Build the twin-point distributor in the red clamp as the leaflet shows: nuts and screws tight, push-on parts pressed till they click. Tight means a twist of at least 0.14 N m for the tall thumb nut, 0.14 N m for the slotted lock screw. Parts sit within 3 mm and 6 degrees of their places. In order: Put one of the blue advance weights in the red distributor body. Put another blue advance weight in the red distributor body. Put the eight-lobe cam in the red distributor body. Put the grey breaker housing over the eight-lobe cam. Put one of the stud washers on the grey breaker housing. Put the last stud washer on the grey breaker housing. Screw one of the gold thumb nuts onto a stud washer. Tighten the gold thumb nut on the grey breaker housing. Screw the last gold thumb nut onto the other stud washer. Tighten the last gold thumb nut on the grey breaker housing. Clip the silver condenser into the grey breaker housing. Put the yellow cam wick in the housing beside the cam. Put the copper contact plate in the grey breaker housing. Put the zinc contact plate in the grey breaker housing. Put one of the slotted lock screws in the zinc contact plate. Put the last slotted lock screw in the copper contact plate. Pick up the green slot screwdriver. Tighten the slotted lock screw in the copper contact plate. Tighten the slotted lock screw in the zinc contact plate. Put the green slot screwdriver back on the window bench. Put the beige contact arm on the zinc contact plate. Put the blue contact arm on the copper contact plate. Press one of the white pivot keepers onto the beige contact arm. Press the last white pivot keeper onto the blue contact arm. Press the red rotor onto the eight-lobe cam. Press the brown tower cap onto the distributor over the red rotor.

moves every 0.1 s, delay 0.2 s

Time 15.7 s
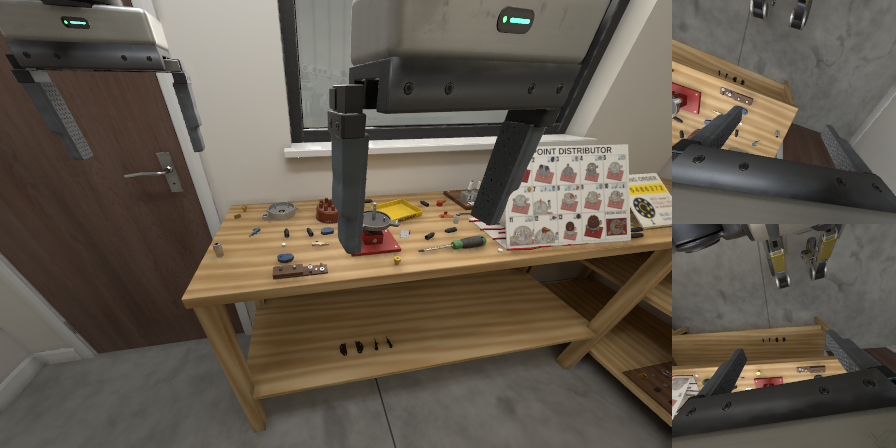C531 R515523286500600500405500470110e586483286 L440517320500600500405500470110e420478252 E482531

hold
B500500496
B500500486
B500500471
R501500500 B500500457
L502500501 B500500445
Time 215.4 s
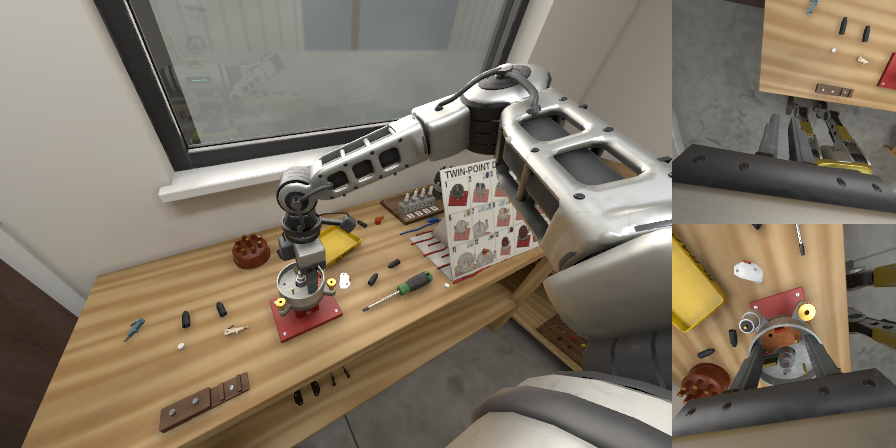C538 R484597327499600500539500408056e551514327 L399556259500600500593499537014e376518192 E473538

R501488502500481500500
R501489503500481500500
R502490502500481500500
R502490502500480500500
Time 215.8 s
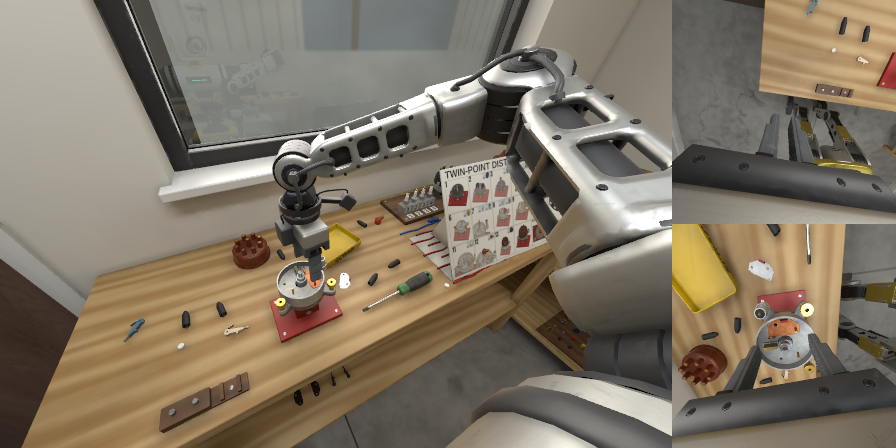C538 R484588328499600500555500417065e553511326 L399556259500600500593499537014e376518192 E473538

R502490502500480500500
R503490503500481500500
R504491504500481500500
R505493505500481500500e505498499
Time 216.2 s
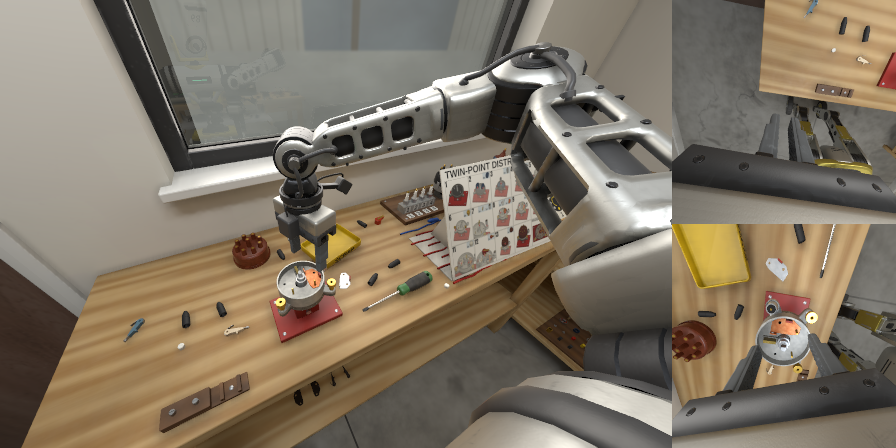C538 R485584329499600500577500436065e555511325 L399556259500600500593499537014e376518192 E473538

R505494505500480500500e505498499
R504495506500480500500e505499499
R505496506500481500500
R505497506500481500500
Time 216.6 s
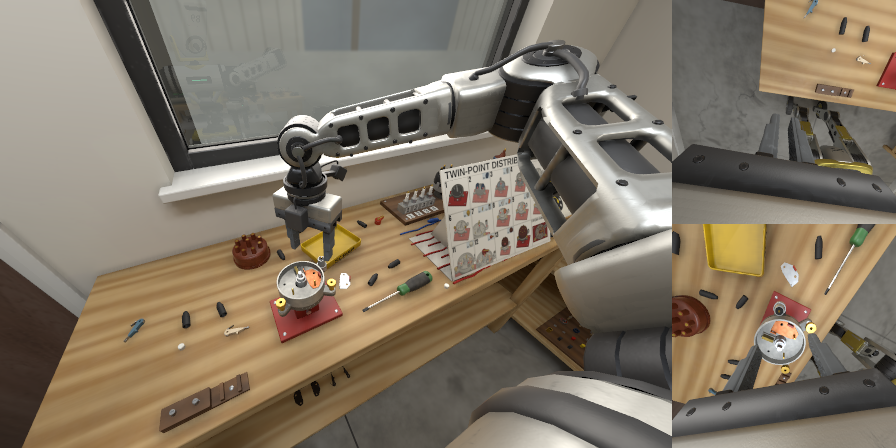C538 R487580331499600499592500460065e557510325 L399556259500600501593499537014e376518192 E473538

R506498506501481500500
R506498506501480500500
R506499507500480500500
R507500508500481500500
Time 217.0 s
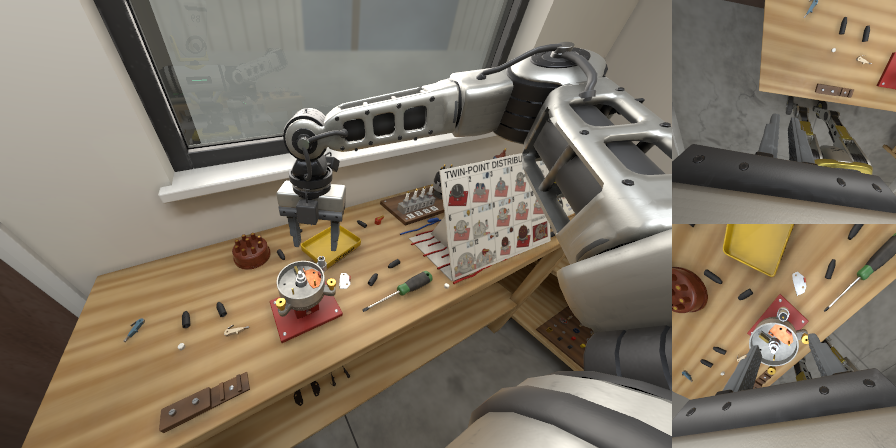C538 R489579333499600500599501488065e560511325 L399556259500600500593499537014e376518192 E473538

R507500508500481500500
R507500508500480500500
R507501507500480500500
R507502507500481500500
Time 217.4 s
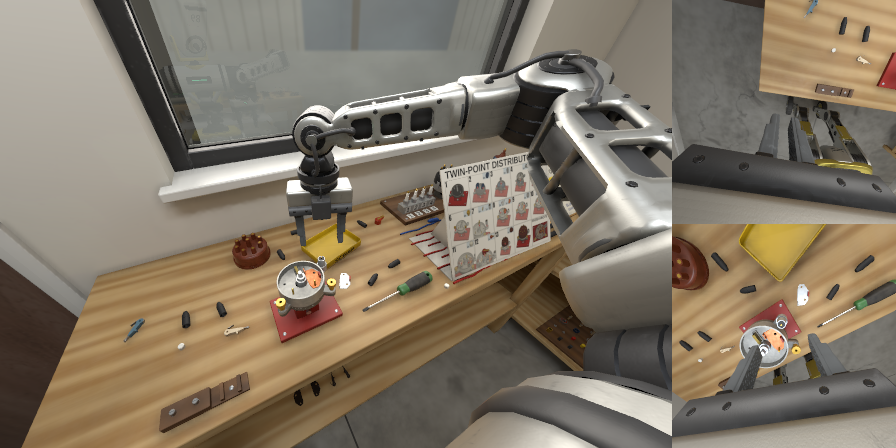C538 R492579336500600500599501516065e562513325 L399556259500600500593499537014e376518192 E473538

R506502507500481500500
R505502506500481500500
R505503506500480500500
R505504505501480500500e503500499
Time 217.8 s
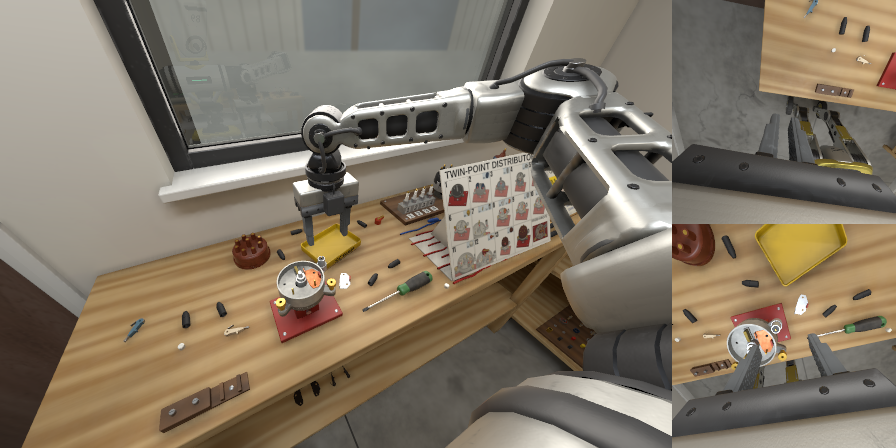C538 R495579340500600499590501544065e565515325 L399556259500600500593499537014e376518192 E473538

R504505505500481500500
R504506505500481500500
R504508504500481500500
R504508504500480500500
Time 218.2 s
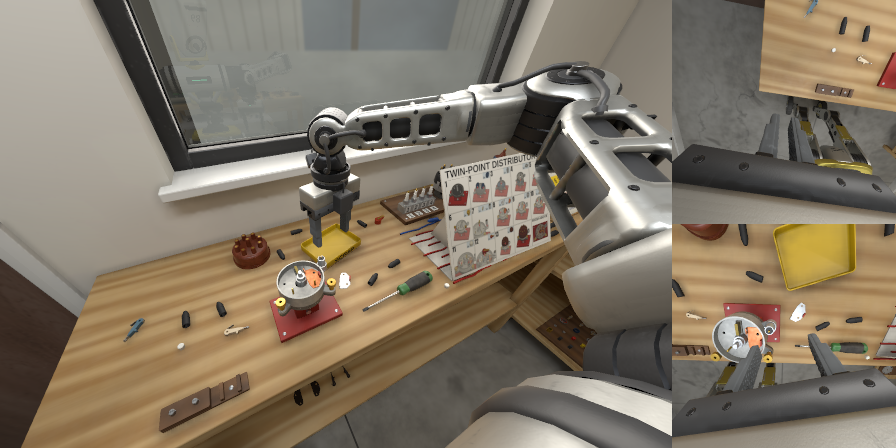C538 R497580342500600500574500568065e566515325 L399556259500600500593499537014e376518192 E473538

R503509503500480500500
R502510502500481500500
R501511501500481500500
R501512502500481500500
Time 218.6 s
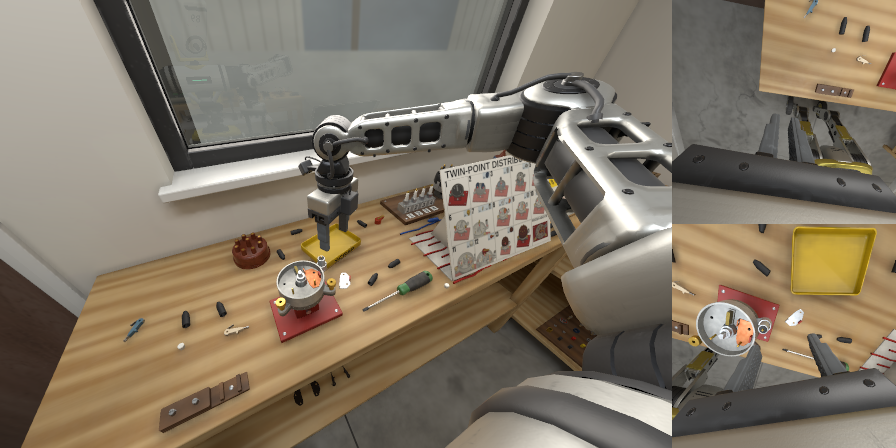C538 R498584344500600500551500586065e567518325 L399556259500600500593499537014e376518192 E473538

R502514503500481500500
R502516502500481500500
R503519502500481500500
R503524503500483500500
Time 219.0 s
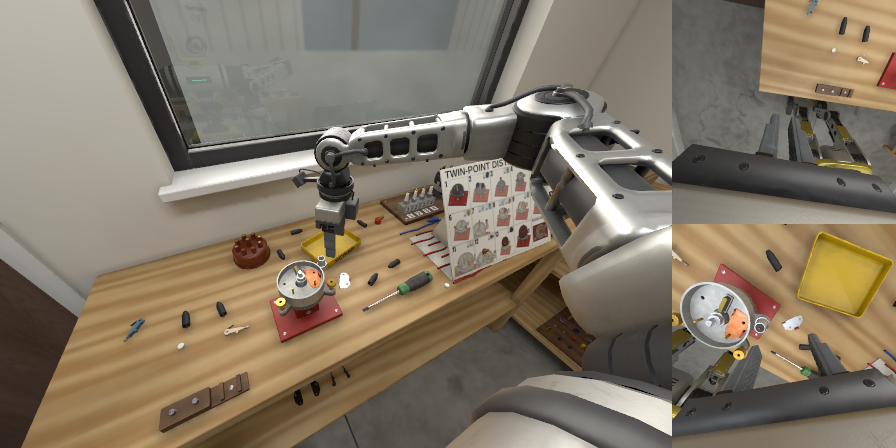C538 R499589344500600499525501597065e567521325 L399556259500600500593499537014e376518192 E473538

R504537505500490500500e498513502
R506547506e495518503
R506546506e497519502
R505537505e498515501
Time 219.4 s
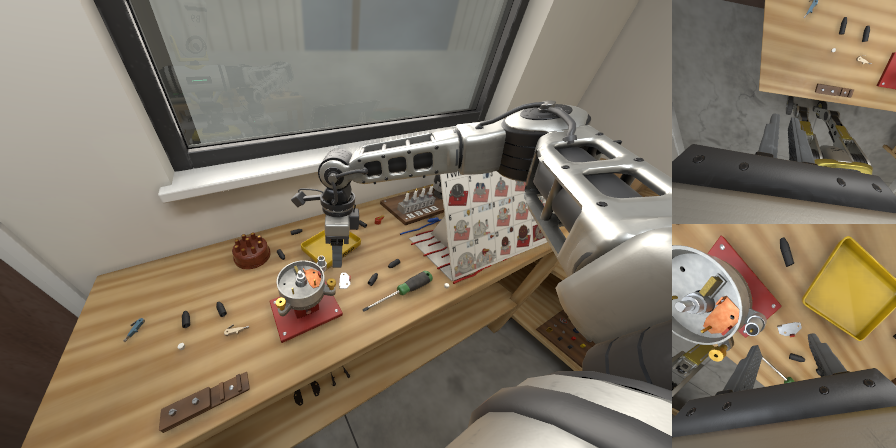C538 R500600346500600499502501600065e567526326 L399556259500600501593499537014e376518193 E473538

R503521503
hold
hold
hold
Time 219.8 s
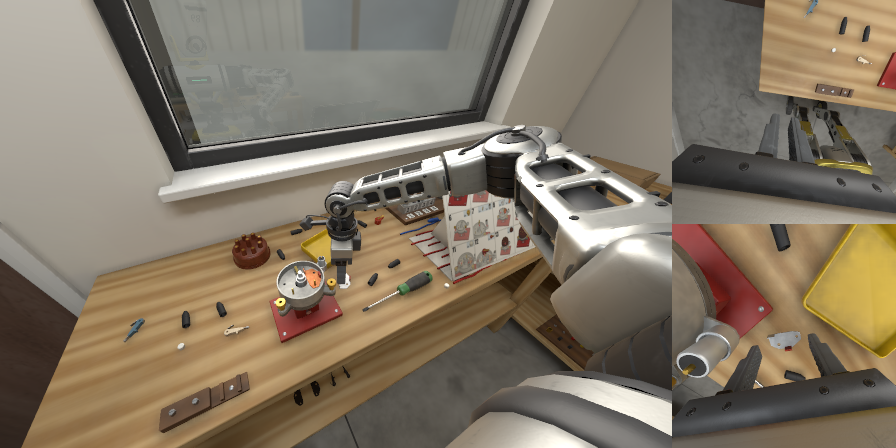C538 R502616348500600499502501600065e565532327 L399556259500600500593499537014e376518192 E473538

hold
R499510500
R498520499501500500500
R499524499
R500520500
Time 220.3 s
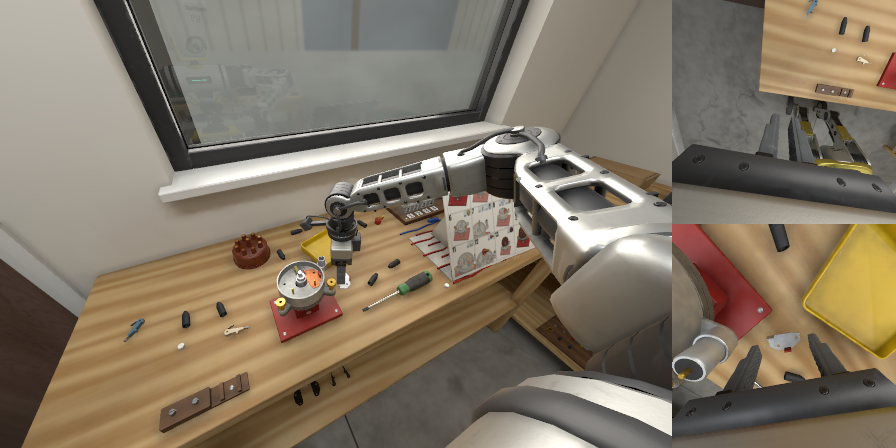C538 R502617348500600500502500600065e564533327 L399556259500600501593499537014e376518192 E473538

R500512500
R500505500
hold
R500501500500500500460
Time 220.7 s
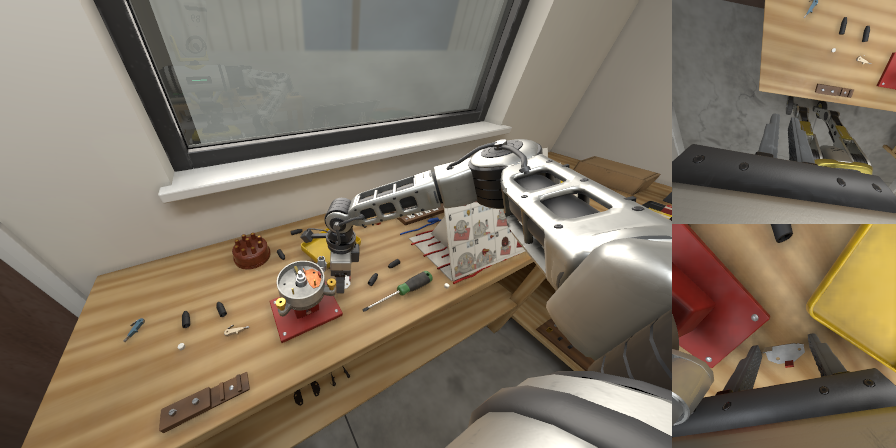C538 R502625348500600500502500600065e562537327 L399556259500600500593499537014e376518192 E473538

R500501500500500500460
R500501500500500500460
R500501500500500500490
R500501500500500500490
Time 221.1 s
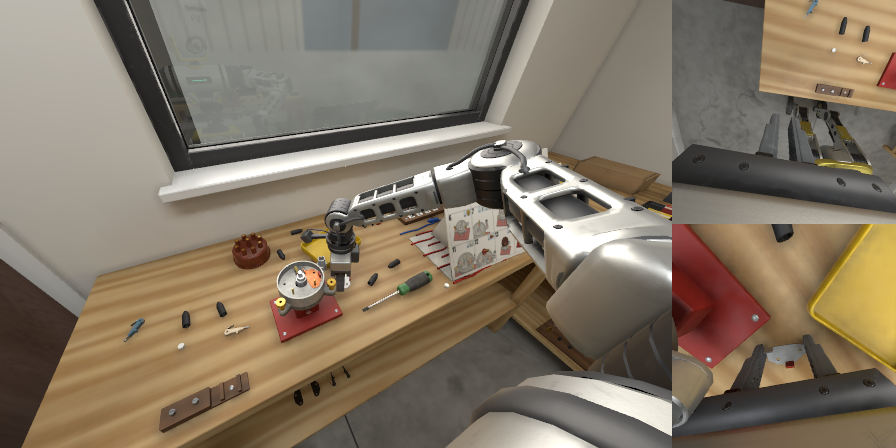C538 R502625348500600500502500600052e562537328 L399556259500600501593499537014e376518192 E473538

R500501500500500500490
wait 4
R500485500
R500468500500501500500
R499460500500507501500
R499461499500513500500
R499462499500517500500
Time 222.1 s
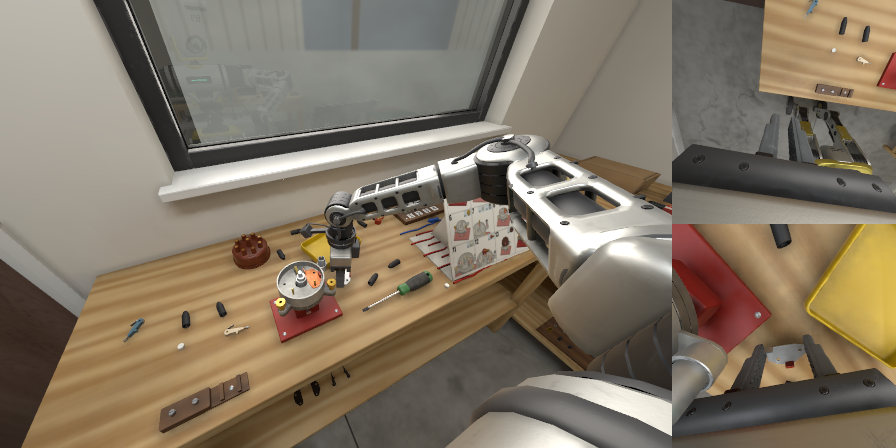C538 R502619348500600500503500600052e564534327 L399556259500600500593499537014e376518192 E473538

R499462500500519500500e504482498
R499463499499520500500e505481497
R500463499500520500500e503481497
R500463499500519500500
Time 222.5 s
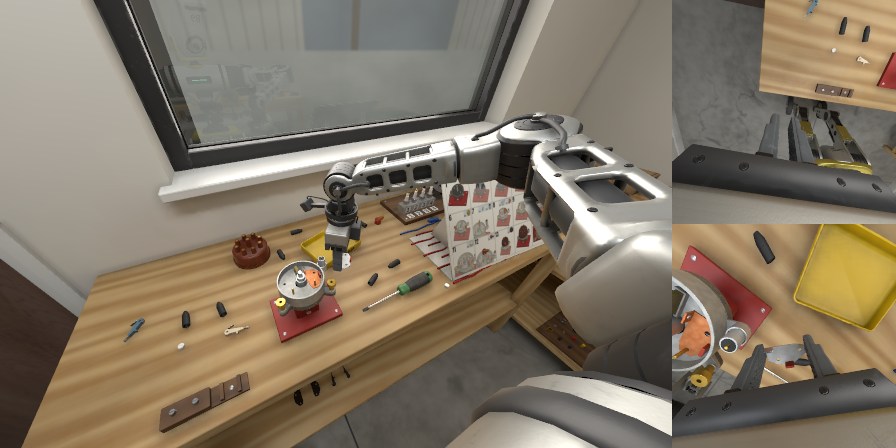C538 R501603347500600500525500597052e568527326 L399556259500600500593499537014e376518192 E473538

R500463500500519500500
R499464499499519500500
R499465499499519500500
R499466500500519499500
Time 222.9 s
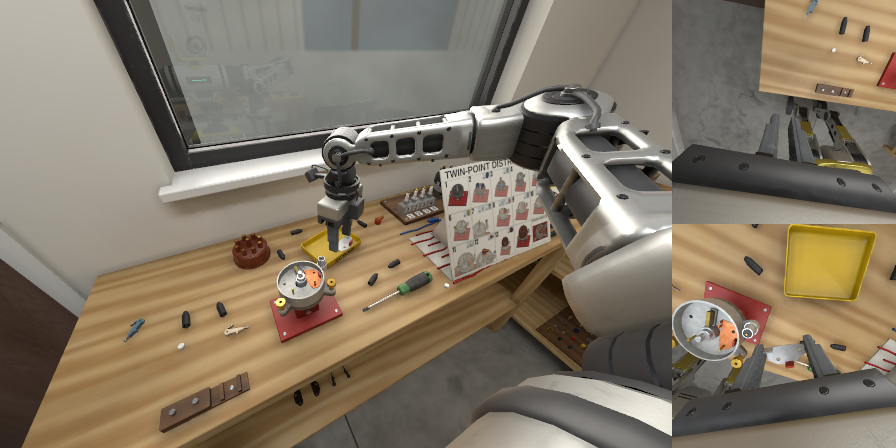C538 R501587347499600500552500585052e569520325 L399556259500600500593499537014e376518192 E473538

R499465500500520499500
R499463499500520500500
R499461499500519500500
R500460499500519500500
